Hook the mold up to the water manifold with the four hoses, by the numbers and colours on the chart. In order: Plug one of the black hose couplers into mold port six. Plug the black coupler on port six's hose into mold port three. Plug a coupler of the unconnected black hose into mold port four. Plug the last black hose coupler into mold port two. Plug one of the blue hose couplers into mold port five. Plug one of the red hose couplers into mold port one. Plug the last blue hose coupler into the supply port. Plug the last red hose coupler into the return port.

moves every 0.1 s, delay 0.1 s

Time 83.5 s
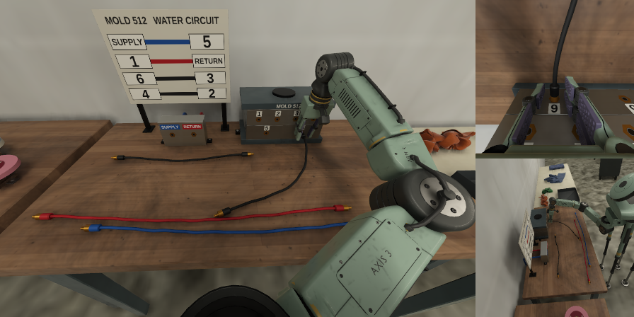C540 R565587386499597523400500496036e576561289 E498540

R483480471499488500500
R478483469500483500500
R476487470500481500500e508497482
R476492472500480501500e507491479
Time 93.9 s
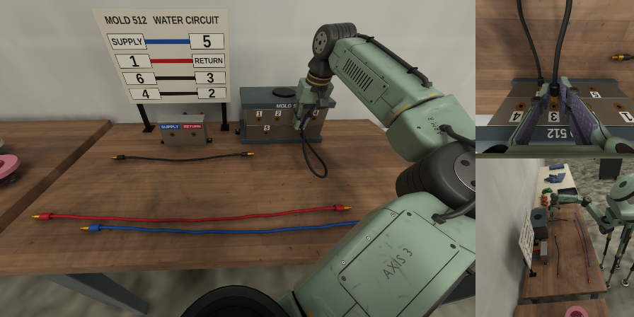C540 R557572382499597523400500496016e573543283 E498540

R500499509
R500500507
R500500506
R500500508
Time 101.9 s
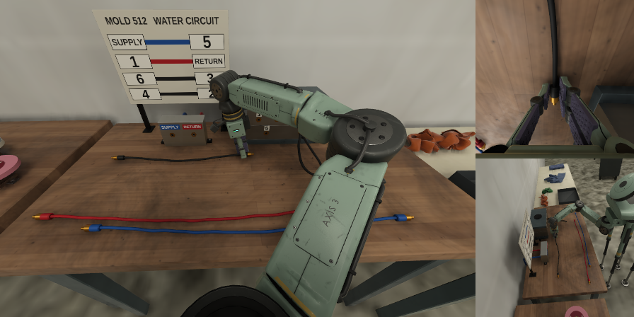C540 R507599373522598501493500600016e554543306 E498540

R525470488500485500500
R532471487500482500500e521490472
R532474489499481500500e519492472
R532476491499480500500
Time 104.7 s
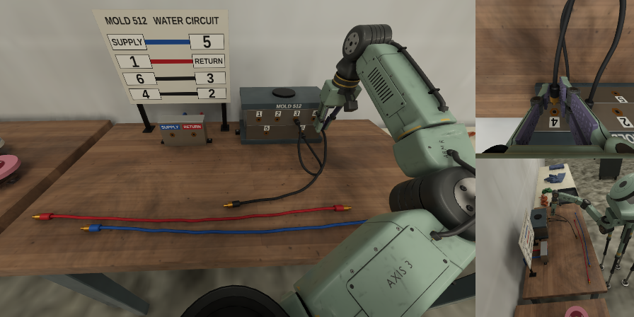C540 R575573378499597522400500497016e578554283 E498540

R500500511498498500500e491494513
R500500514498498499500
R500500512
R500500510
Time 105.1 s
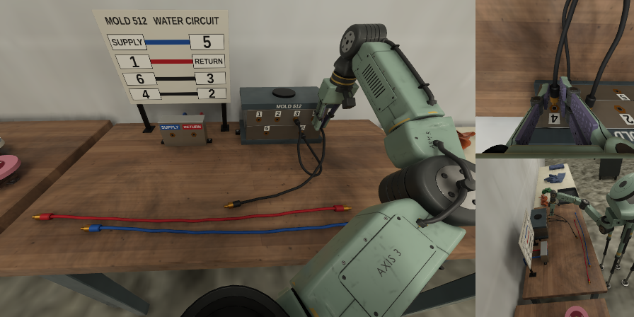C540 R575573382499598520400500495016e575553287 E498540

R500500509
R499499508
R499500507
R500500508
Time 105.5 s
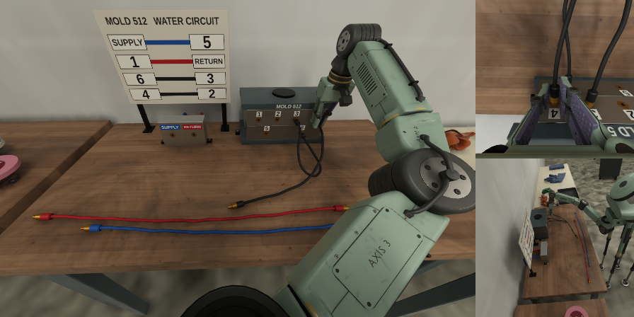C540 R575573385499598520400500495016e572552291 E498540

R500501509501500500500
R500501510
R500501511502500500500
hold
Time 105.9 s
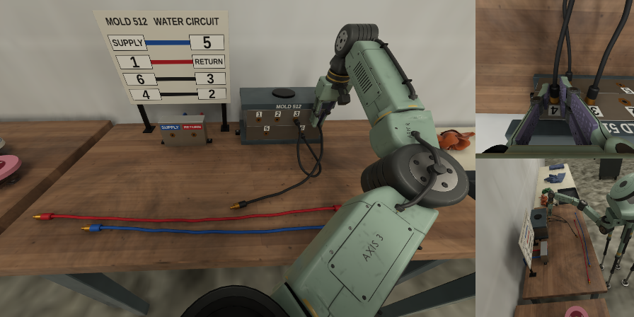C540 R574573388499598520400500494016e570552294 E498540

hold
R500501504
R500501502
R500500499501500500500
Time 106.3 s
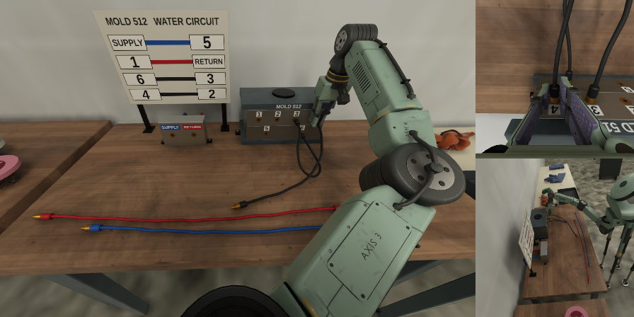C540 R574573388499598520400500495016e570552295 E498540

R500500498
R500500497
hold
hold
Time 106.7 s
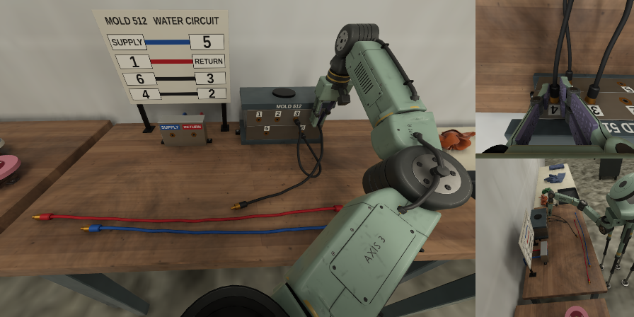C540 R574573387499598521400500495016e571552293 E498540

R500500498499500500519
hold
hold
hold
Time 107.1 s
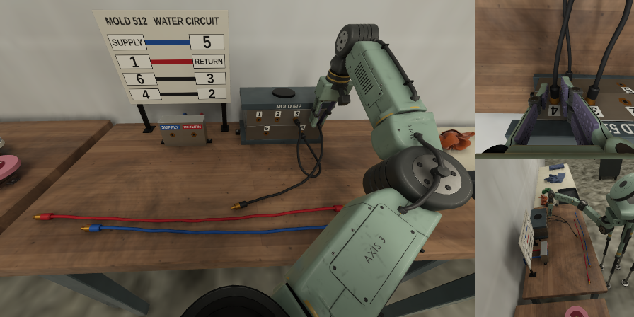C540 R574573387499598520400500495025e571552293 E498540

hold
hold
R500499499
R499493494
R497486487500499500500
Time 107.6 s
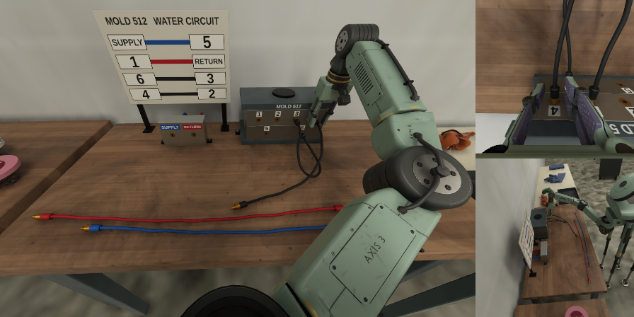C540 R574573387499598520400500495036e571552293 E498540

R491481479500494500500e506489483
R484480473500489500500e509491479
R479483471500484500500e511497478
R477488472500482501500e511501482
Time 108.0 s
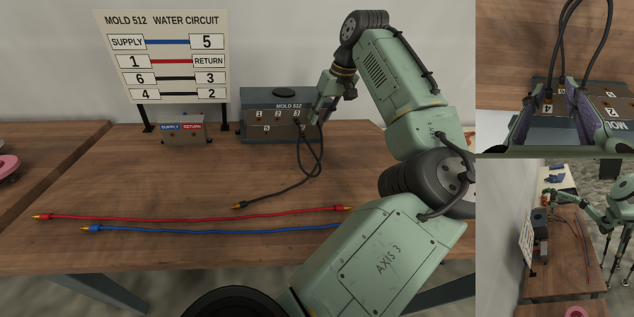C540 R571566379498598520401501487036e574549287 E498540

R477494474500480501500e510503485
R476497475500480501500e508499483
R476499477500480501500e507496482
R477500477500480501500e506498485
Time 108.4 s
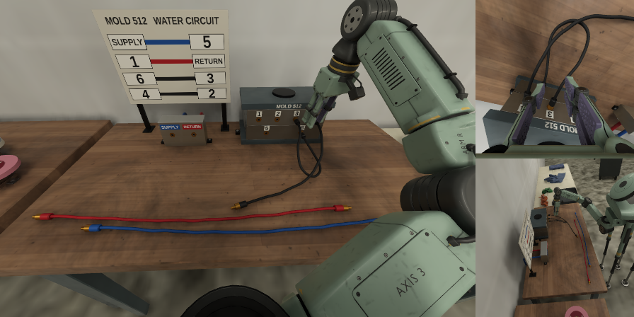C540 R561562368492598520408501461036e578549279 E498540

R477502478500480501500e506503489
R478504479500480501500e505501490
R478504480499480501500e504497488
R478504480500480501500e504500490
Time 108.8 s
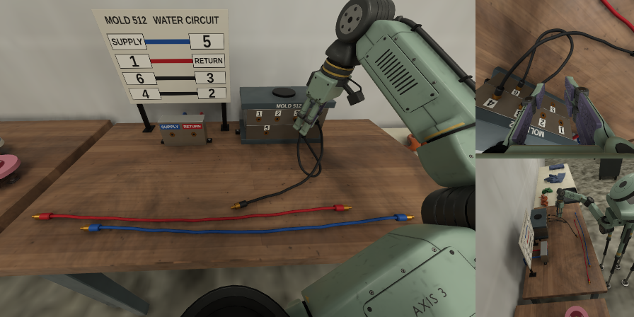C540 R552563359487598517422501437036e580549273 E498540

R478505480500480501500
R479506481500481501500
R479506481500481500500e503503494
R479506481500481500500e501495490
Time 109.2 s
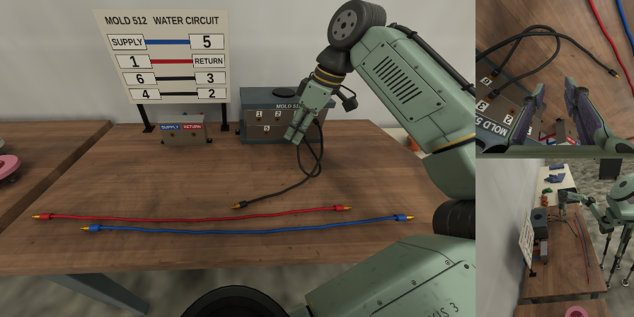C540 R543565351482597513443501418036e582551270 E498540

R479506480499481501500e502499493
R479507480499480501500e503505498
R479507481500481501500e502502497
R478507481500481501500e500497494
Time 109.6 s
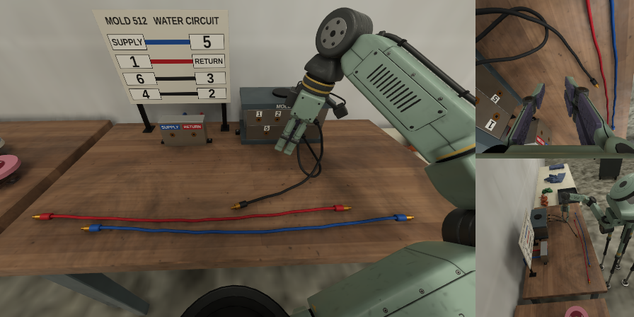C540 R534568343479597508467500406036e583551267 E498540

R478507481500481501500e500499497
R478508480499480501500e501505502
R478508480499481500500
R476509478500480500500e501508506
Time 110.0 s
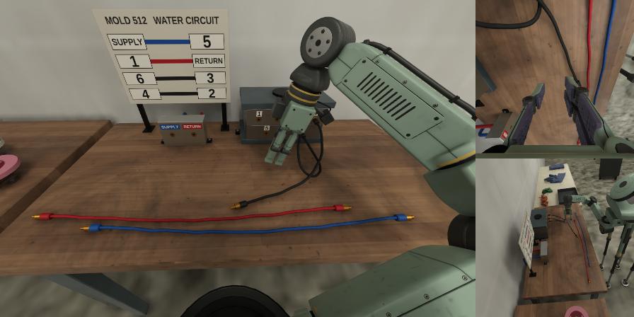C540 R525571335477597502494500400036e584551266 E498540

R475509478500480501500e500499500
R474509477500481501500e499495498
R475508478499483501500e499498502
R476508479499484501500e499504508
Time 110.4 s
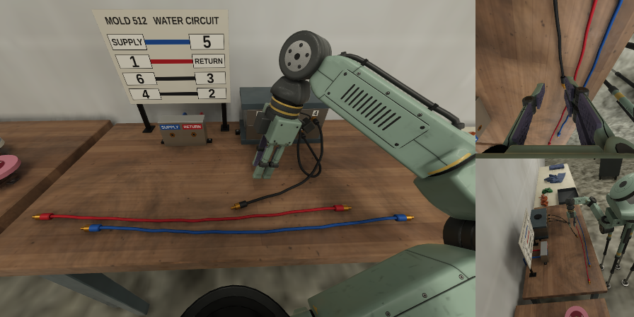C540 R515575325477597495522500402036e584552266 E498540

R482508484499489501500e499504507
R488507489500495500500
R494504494
hold
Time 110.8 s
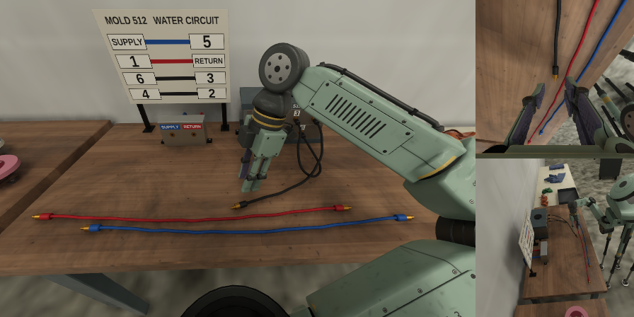C540 R507578318478597491537500407036e583553268 E498540

hold
hold
hold
R501510501500501500500
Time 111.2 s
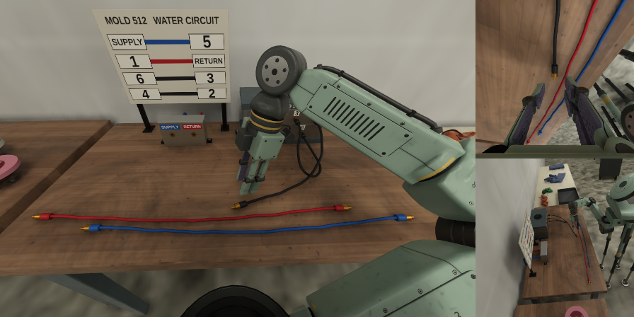C540 R507578318478597491538500407036e583553268 E498540

R502521501500502500500
R502532500500503500500e506516495
R501536500500503500500e507516493
R500535500500502500500e506515494
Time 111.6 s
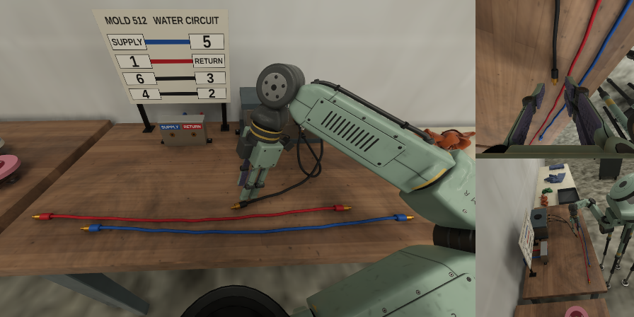C540 R507586318478597492535500406036e585557267 E498540

R500530500500501500500
R501520500
R501511500
R500505500
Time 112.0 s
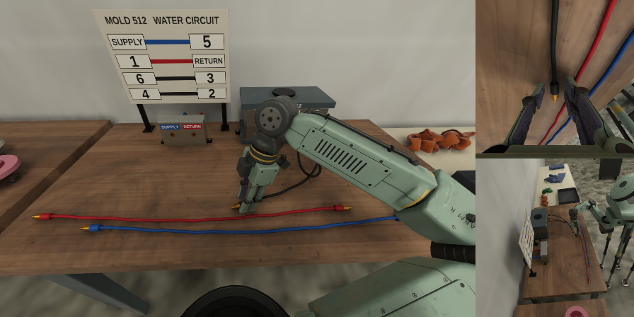C540 R507598318478597492533500406036e587563266 E498540

hold
R500501500500500500464
hold
hold
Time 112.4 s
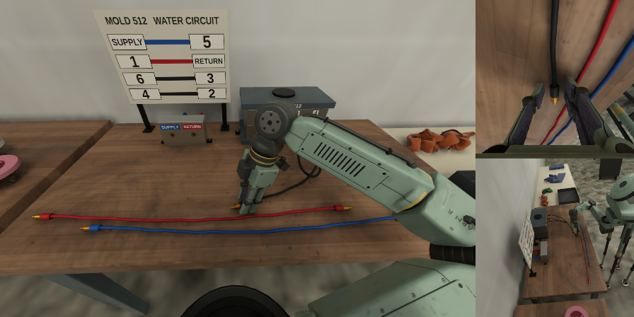C540 R507599318478597492533500406035e587564266 E498540

hold
hold
hold
hold
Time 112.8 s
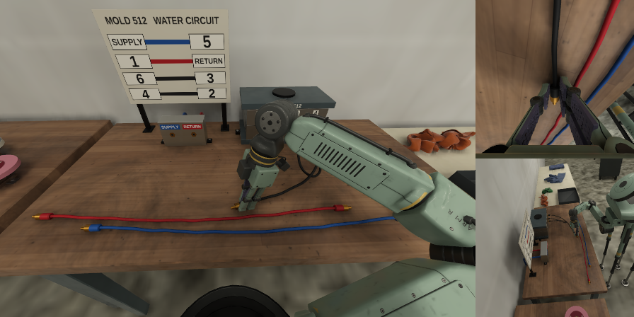C540 R507599318478597492533500406017e587564266 E498540

hold
hold
hold
R500492501500501500500
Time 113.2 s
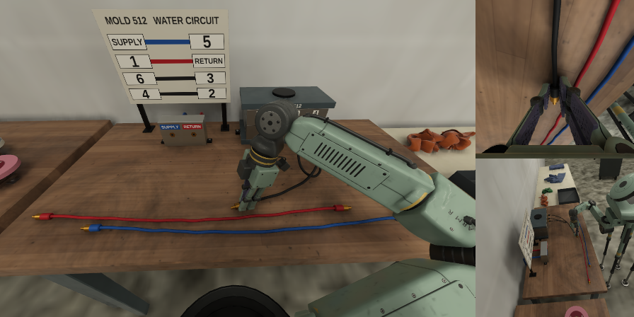C540 R507599318478597492533500406016e587564266 E498540

R501483503500503500500
R503476507500509500500e497483497
R505474512500515500500e496478494
R507476516500519500500e496478493
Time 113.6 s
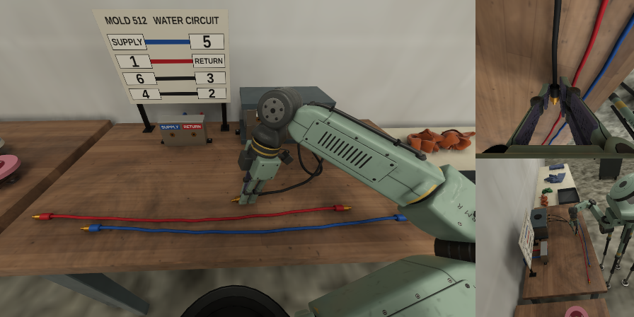C540 R508592320477597494525500403016e586560266 E498540

R508481519500520500500e496482495
R510484521500521500500e496483495
R511487521500521500500e496484495
R511489521500520500500e496485495
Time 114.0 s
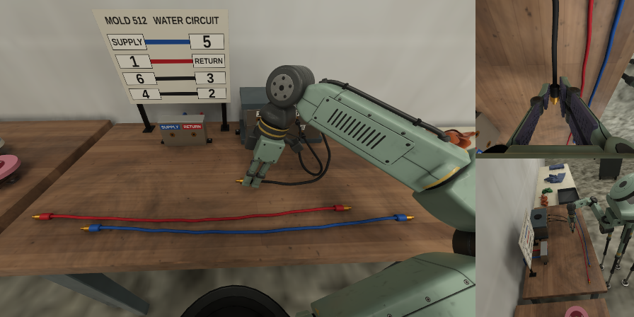C540 R512584328476597500497499400016e585552264 E498540

R511490520501520499500
R512491520501520499500e496491500
R512491519501520500500e499502506
R512493520500520500500
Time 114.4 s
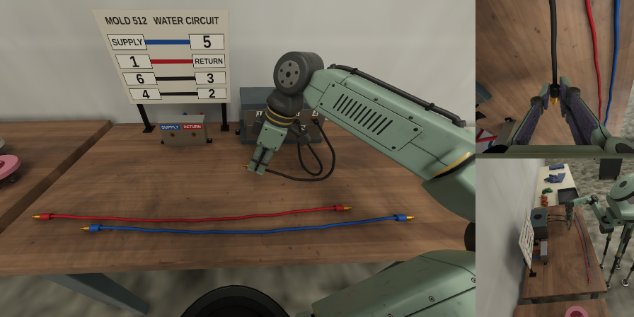C540 R517580336478597507469500405016e583547263 E498540

R512493520500520500500
R511493519500519499500e498500508
R512493519500520500500e499503509
R512495520500520500500
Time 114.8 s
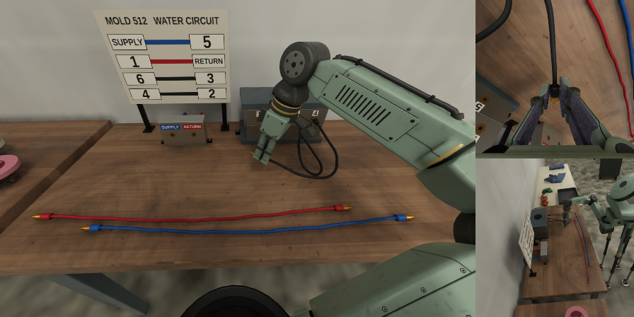C540 R521577344481597513443500418016e582547265 E498540

R512495519500520500500
R512494519501520499500e497499508
R513494519501519499500e497502511
R513495520500519500500
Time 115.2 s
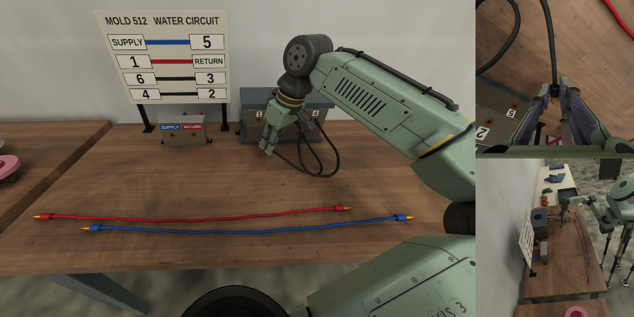C540 R527575352485597518422500438016e581546268 E498540

R514495521500520500500
R514495521500520500500e495499512
R514495522501520499500e495502515
R514497523500520499500e493498514
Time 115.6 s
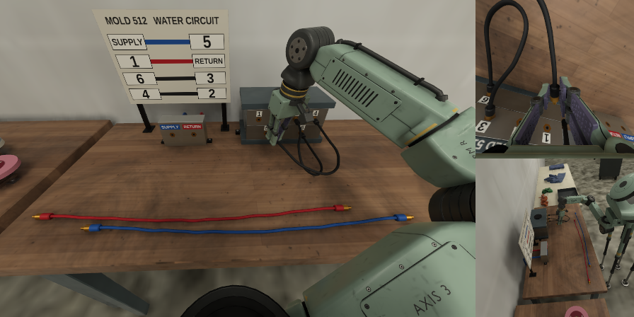C540 R532573361490597521408499461016e579545273 E498540

R515497524500520499500e491492512
R514498524501519500500
R512499524501517500500e492500516
R508501521500511500500e494508519
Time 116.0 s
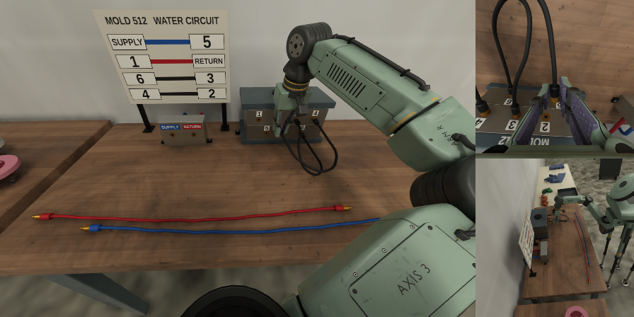C540 R538572371497597523401500488016e575543279 E498540

R504503516500505500500e496509516
R502502509
hold
hold
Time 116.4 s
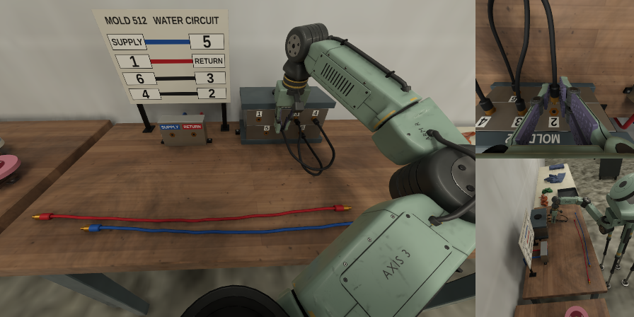C540 R540573376499597523400500496016e573546285 E498540

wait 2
R500500505
R500500511
R499501514500501499500
R499500513
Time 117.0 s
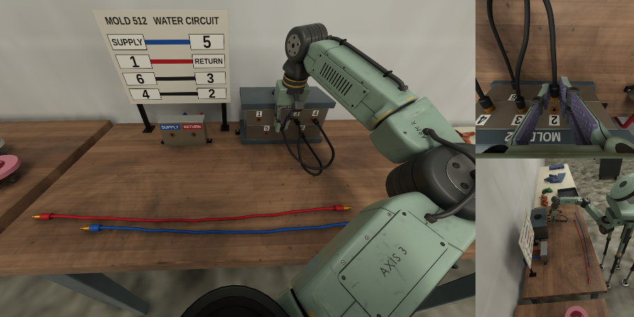C540 R540573378498597523400500495016e572546286 E498540

R500499511
R500500509
R500500507
R499500506
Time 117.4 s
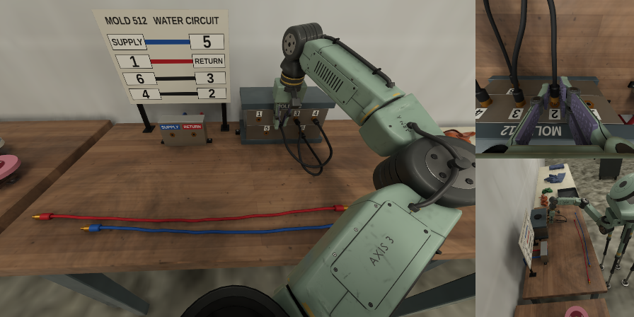C540 R540573383500597523400500496016e570546290 E498540

R500500508
R500500509
R500501510501500500500
R500501510503500500500
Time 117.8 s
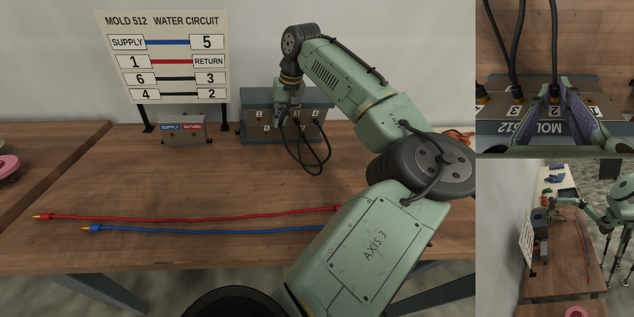C540 R539573385500598522400500496016e568546293 E498540

R500501508
hold
hold
R500501504502500500500
R500501502501500500500
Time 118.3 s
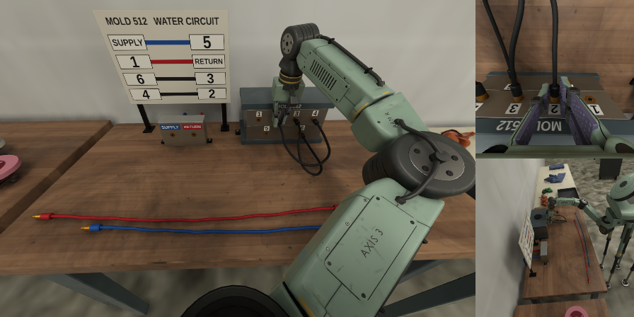C540 R539573387500597523400500496016e568547294 E498540

R500500499
R500500498e502497496
R500500497500500500500e501497496
hold
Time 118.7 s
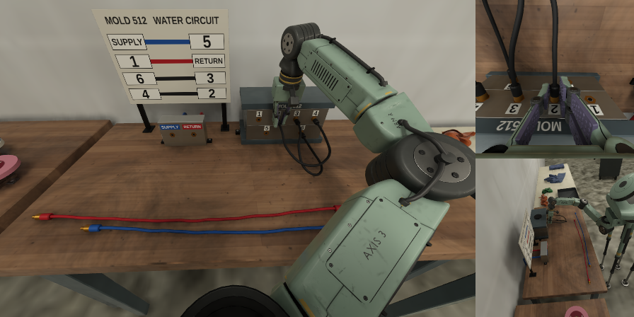C540 R539573386500597524400501496016e568546292 E498540

hold
hold
R500500498499500501519
hold
